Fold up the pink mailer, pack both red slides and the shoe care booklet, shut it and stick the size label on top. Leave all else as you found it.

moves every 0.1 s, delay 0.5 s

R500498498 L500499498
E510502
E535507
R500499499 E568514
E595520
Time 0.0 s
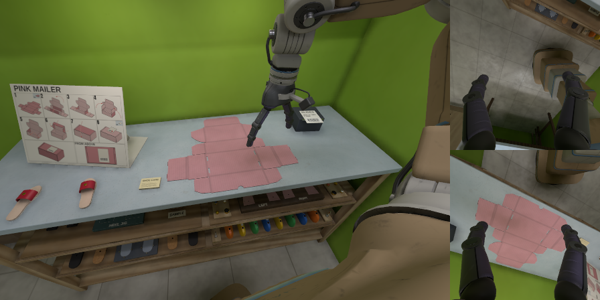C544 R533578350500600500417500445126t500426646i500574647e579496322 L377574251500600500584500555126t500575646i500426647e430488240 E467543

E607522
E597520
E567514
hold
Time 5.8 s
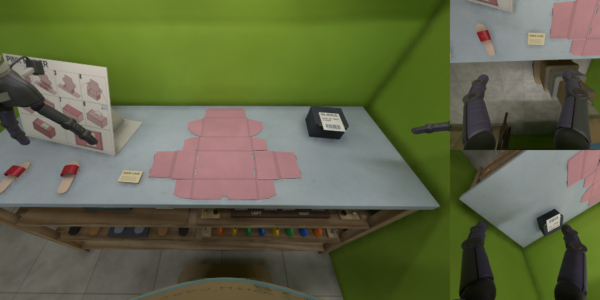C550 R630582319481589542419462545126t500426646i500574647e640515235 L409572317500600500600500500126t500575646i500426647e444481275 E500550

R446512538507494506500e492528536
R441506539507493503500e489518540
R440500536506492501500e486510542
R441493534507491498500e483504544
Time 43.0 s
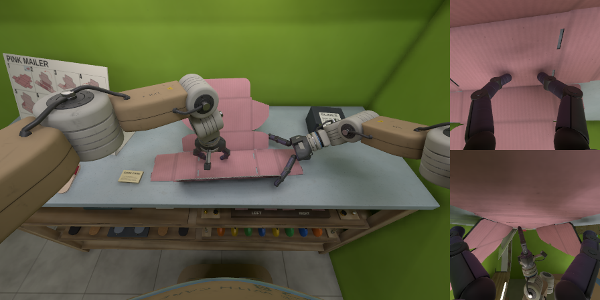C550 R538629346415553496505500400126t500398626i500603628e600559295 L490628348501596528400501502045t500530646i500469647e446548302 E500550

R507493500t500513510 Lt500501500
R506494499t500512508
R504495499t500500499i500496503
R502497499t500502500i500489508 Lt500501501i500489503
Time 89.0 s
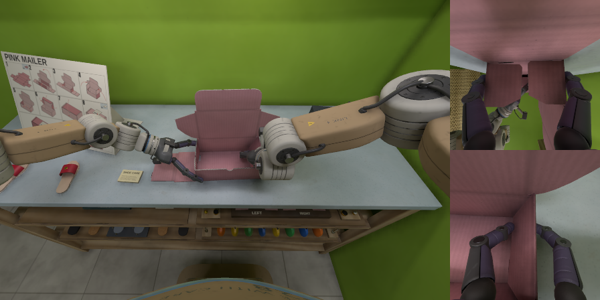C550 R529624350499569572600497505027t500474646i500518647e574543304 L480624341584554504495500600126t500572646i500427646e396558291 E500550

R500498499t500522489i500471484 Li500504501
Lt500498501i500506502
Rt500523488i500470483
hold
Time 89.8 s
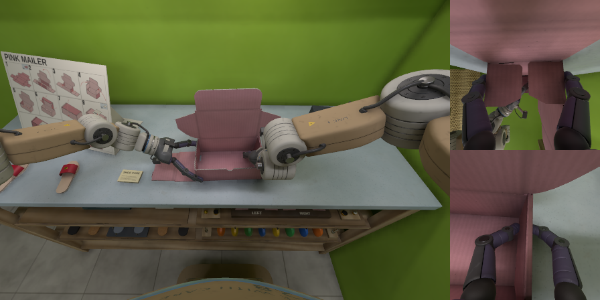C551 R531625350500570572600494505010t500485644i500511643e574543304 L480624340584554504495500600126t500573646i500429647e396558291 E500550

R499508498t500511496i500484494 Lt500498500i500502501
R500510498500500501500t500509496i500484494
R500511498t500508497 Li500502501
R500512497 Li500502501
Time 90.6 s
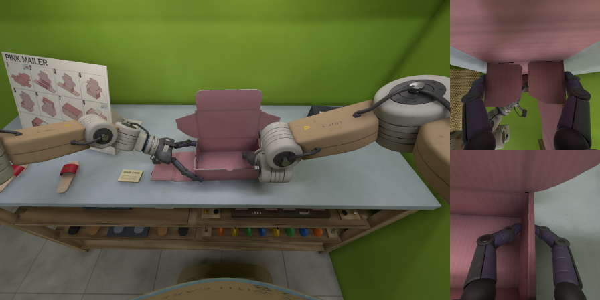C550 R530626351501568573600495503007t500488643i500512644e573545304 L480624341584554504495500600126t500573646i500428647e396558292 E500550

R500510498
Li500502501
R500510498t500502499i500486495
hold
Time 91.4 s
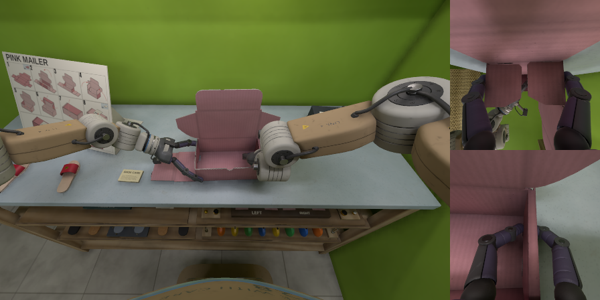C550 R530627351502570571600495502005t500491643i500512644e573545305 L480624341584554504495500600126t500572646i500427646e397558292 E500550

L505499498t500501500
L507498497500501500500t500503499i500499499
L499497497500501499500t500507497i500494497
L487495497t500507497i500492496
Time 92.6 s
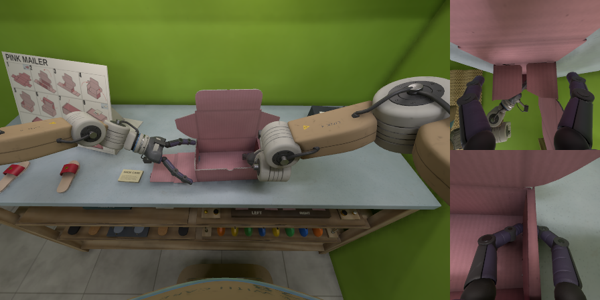C550 R530628351502570571600495503004t500490643i500511644e573545304 L471622340583556504495500600126t500581642i500420643e391555289 E500550

L488495499504503503500e495492497
L486494499510505504500i500509502e492490496
L485493498518509508500t500499500i500514501
L485494498525513511500i500513500
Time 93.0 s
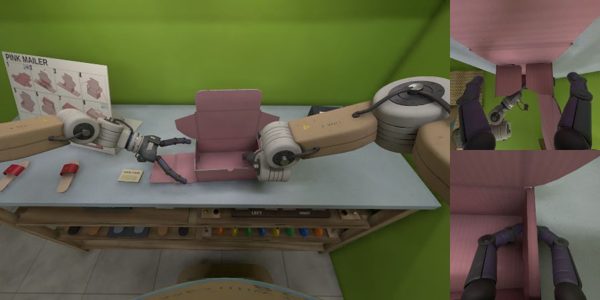C550 R530628350501570571600495503004t500490643i500511645e573545304 L469621340582557504496500600126t500581642i500419642e390554289 E500550

L485495498527516513500t500492500i500512500
L484495498527518514500t500491500i500511500
L485496499525518515500t500490500i500512500
L485497499525519516500t500493500i500512500
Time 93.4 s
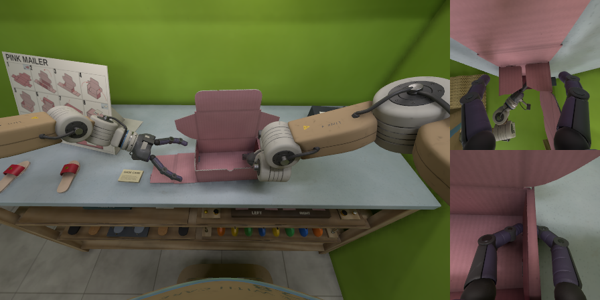C550 R530628350501570571600495503004t500490643i500511645e573545304 L464620340580559505500492600121t500568646i500430646e387551288 E500550

L485499499524519516500t500493500i500512500
L485501499523520517500t500493500i500512500
L486504500521521518500t500492500i500512500
L487506500520522518500t500491500i500512500
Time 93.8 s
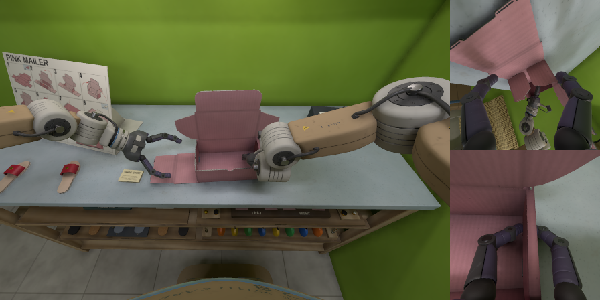C550 R530628351501570571600495503004t500490643i500511645e573546304 L457618339571569513525459588100t500561646i500445647e382543285 E500550

L488507500520523519500t500491500i500512500
L488507500518522519500t500491500i500512500
L491506500514517516500t500490500i500510500
L494504500509512511500t500488500i500505500e502500502
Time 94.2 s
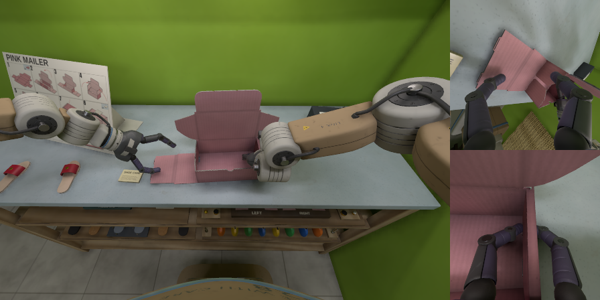C550 R530628351501570571600495503004t500490643i500511645e573546304 L449619339558579521558442557076t500552646i500459647e380537283 E500550

L498502500504506506500t500488500i500504500e500504501
Lt500487500i500502500
Lt500497499i500505499
L501498499t500493497i500513495
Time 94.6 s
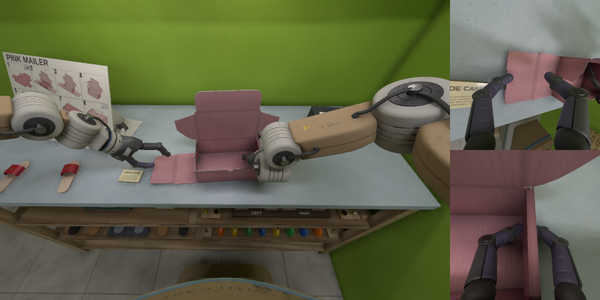C550 R530628351501570571600495503004t500490643i500511645e573546304 L443622340544586528585451518051t500541646i500473647e381533284 E500550

Rt500507497i500482492 Lt500496499i500504499
Rt500511495i500477489 L500502494499499500500t500490498i500509497
Ri500477488 L500505490499498500500t500499502i500492503
Rt500512495i500476488 L501507492499498500500i500493502
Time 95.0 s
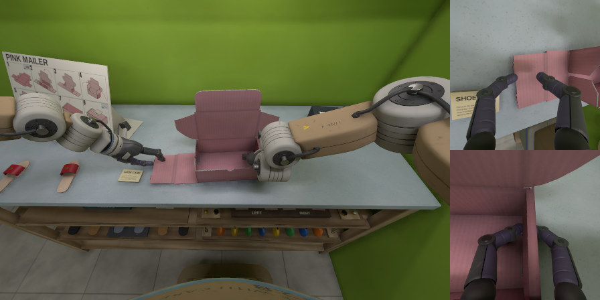C550 R530628351501570571600495503004t500490643i500511645e573545304 L441624340538587531591459504030t500527647i500479647e382534284 E500550

L502506497
L505503499t500501500
L507500500
L510499500
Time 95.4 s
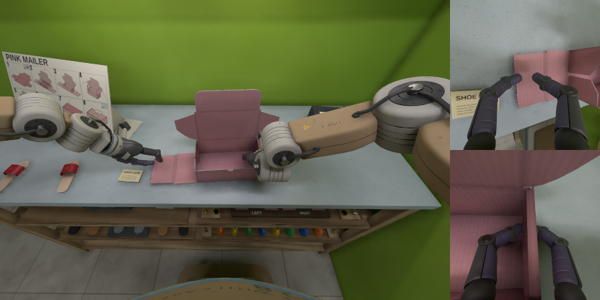C550 R530628351501570571600495503004t500490643i500511644e573545304 L441624339538588531591459505016t500519645i500487644e381534284 E500550

L511499500i500500501
L510498500500500497500
L508496500501500495500i500505501
L506495500502500494500i500508500
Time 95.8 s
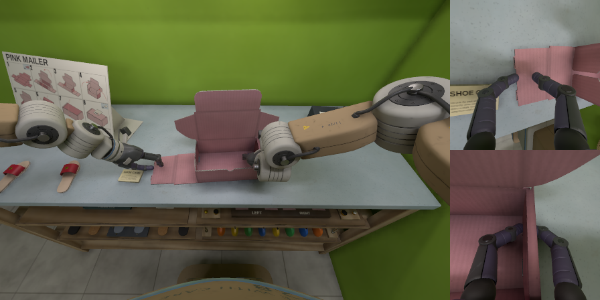C550 R530628351501570571600495503003t500491643i500511644e573545304 L441627338537588530591459507023t500520646i500481646e381535284 E500550

L506494500503500494500i500511499
L506490500503499491500i500514498
L507485500504499489500i500517497
L510483499504499490500i500521495
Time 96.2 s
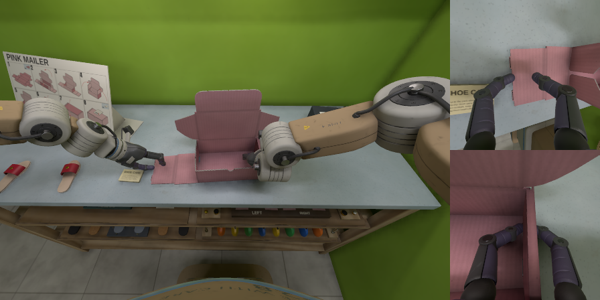C550 R530628351501570571600495503003t500491643i500511645e574545305 L444625338537588531591459507030t500520646i500473647e382535285 E500550

L514482499504499492500i500524494
L519481500503499492500i500529493
L518483500503498494500i500510497
L517485500503498496500i500495501e501496502
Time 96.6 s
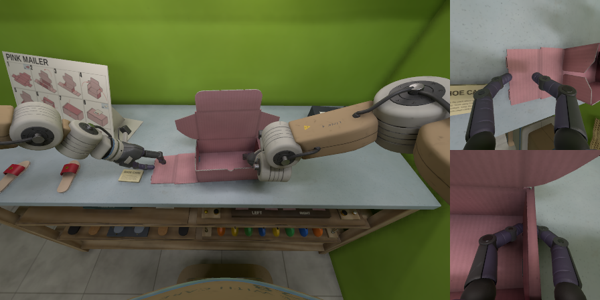C550 R530628351501570571600495503003t500491643i500511645e574545305 L444623338543584534588452507035t500520646i500468649e379536282 E500550

L518486500503498497500i500490502
L519489500503498498500i500492502
L518492500502499501500
L512500500500500510500
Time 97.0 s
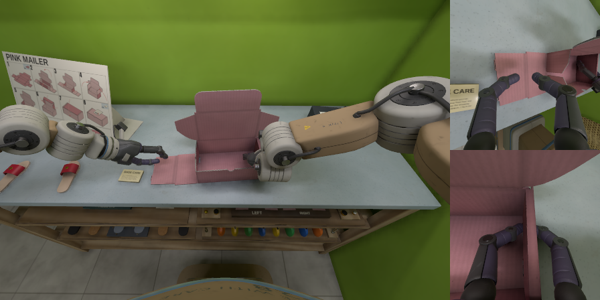C550 R530628351501570571600495503003t500491643i500511645e574545305 L449616338551577539582442506017t500520646i500487645e376536278 E500550

L508506500498501519500
R501509498 L505510500495501525500
L504510501494501527500
L502506501496501519500
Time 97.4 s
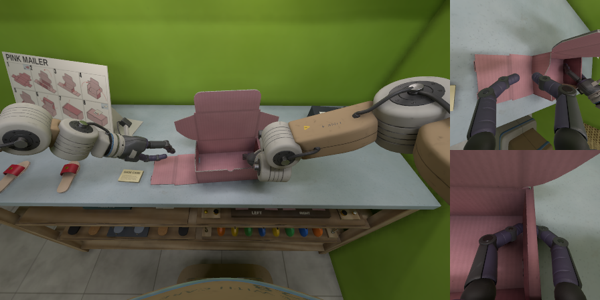C550 R530628351501570571600495503003t500491643i500511645e573545305 L456611338553572543579438506022t500520646i500482646e377535280 E500550

L500501500499500509500
hold
hold
L494498498502499498500
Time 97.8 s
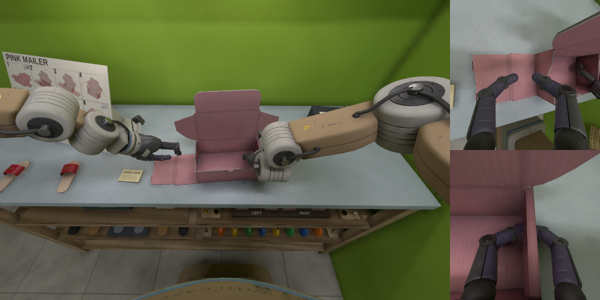C550 R530628351501570571600495503003t500491643i500511645e573545304 L459613339536584541590458506023t500520646i500480646e389529290 E500550

L487496497503499496500
L478494495505498494500
L474494495507497493500e461507474
L472497495507497491500e459512469
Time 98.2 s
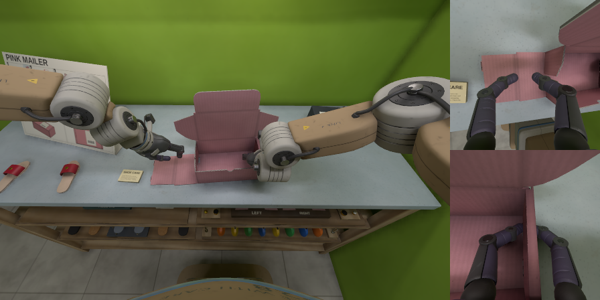C550 R530628351501570571600495503003t500491643i500511645e573545304 L459615339522590538596474507023t500520646i500480646e399525296 E500550

L472501495505498491500e462516467
L473510496504499492500e467520467
L477517497501500492500e476519475
L490524501490506493500
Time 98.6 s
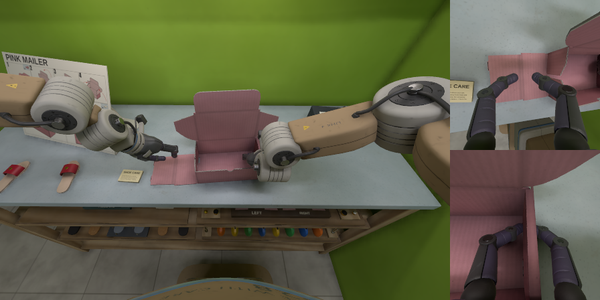C550 R529628350501570571600495503003t500491643i500511645e573545304 L453614338525587542595469507023t500520646i500480646e391527291 E500550

L504525503481511495500
L508518503485508497500
L505511500
L504504498
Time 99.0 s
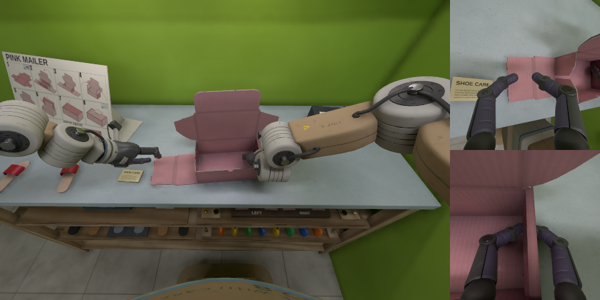C550 R530628351501570571600495503003t500491643i500511645e573545305 L442615336534580550590457508023t500520646i500480646e375532278 E500550

L506501499
L509500499
L511499499
L510498499500501498500i500501501
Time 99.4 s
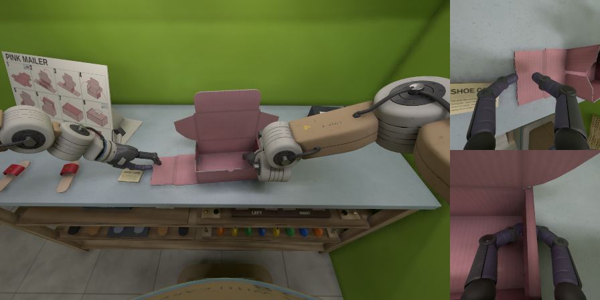C550 R530628350501570571600495503003t500491643i500511645e573545304 L441625337545584531587451507023t500520646i500480646e378536280 E500550

L508496499500501496500i500504501
L506495499501499494500
L506493499503498494500i500509499
L507490499504498494500i500512498
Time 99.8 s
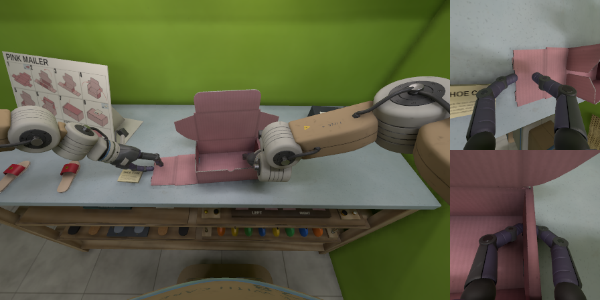C550 R530628351501570571600495503003t500491643i500511645e574545305 L442626337544584530587452508025t500520646i500479646e379536282 E500550

L509486500504499494500i500515497
L512483500504499495500i500518496
L516481500504499497500i500522495
L520480500503498497500i500525494
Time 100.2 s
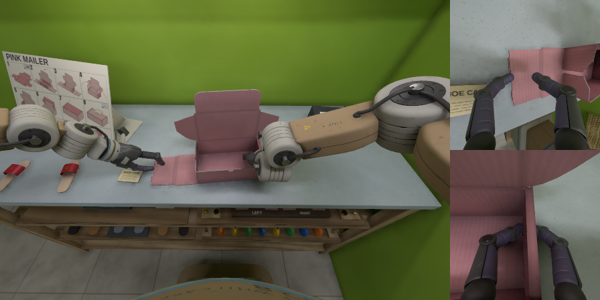C550 R530628351501570571600495503003t500491643i500511645e574545305 L443624337547583531586449508032t500520646i500472648e378536281 E500550

L523482500503498495500i500528493
L526484500504499494500i500529492
L526488500503499495500i500524494
L523492500503498497500
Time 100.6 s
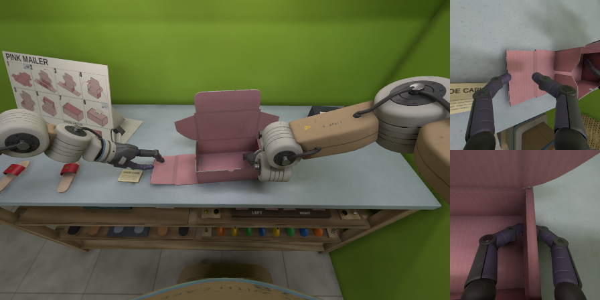C550 R530628351501570571600495503003t500491643i500511645e574545305 L445620337550579536582444507037t500520646i500467649e376537278 E500550

L519493500503498500500i500504500
L513499499500500508500i500498502e520488520
L508505500497501518500i500494503
L505510501495502526500i500491503
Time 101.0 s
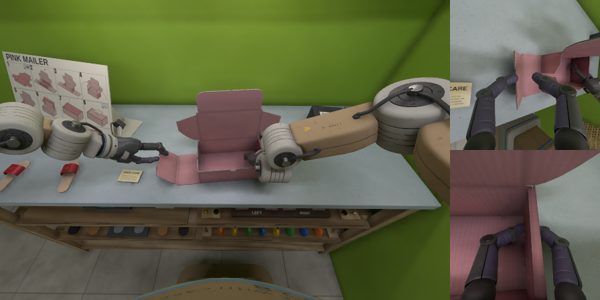C550 R531628351502569573600495503003t500493643i500513645e574546305 L451612338552575542580441507017t500520646i500486643e375535278 E500550

L504511501495501528500i500490503
L502506500497500519500i500491503
Li500493502
Li500495501
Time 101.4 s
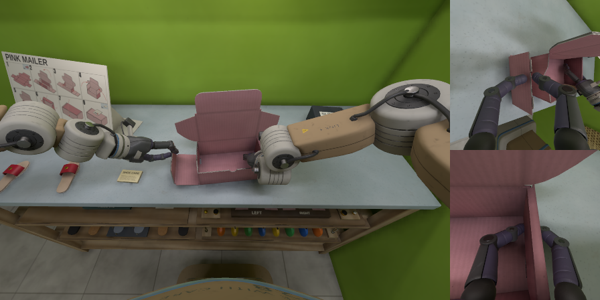C550 R530628351502568574600495503003t500493642i500513645e573546304 L458611338549575544582443507008t500520646i500496642e380533283 E500550

Li500497501
L501499500
hold
Lt500499500i500501499
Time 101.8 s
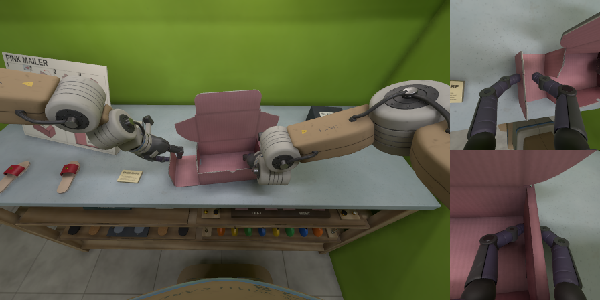C550 R530628351502568574600495503003t500493642i500513645e572547304 L458616338523590538596472508020t500520646i500484646e398525295 E500550

L500500498499500501500t500495500i500503499
L499501496499499502500
L498502495499498503500t500495500i500502499
L497503494499498504500t500495500
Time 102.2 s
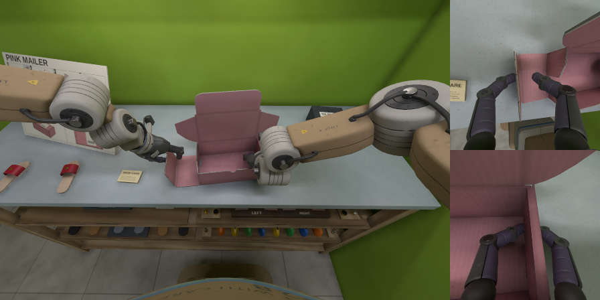C550 R530628351502567574600495503003t500493642i500513645e572547304 L458616338521590538596474508026t500520646i500478648e399525296 E500550

L498503495t500495500
Lt500495500i500501500
L501496499499500501500t500495500
L501491499499500502500t500495500
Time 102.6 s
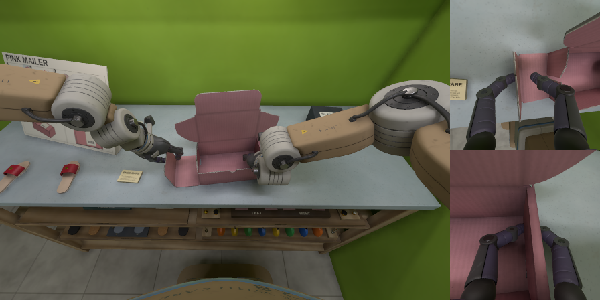C550 R530628351501567574600495503003t500493642i500513645e572547304 L458616337520591537596475509022t500517646i500478647e400524296 E500550

L504487499500499503500t500495500
L508484500500500504500t500499499i500506498
L514479501499500506500t500495497i500513496
L519476501499500508500t500491494i500521492
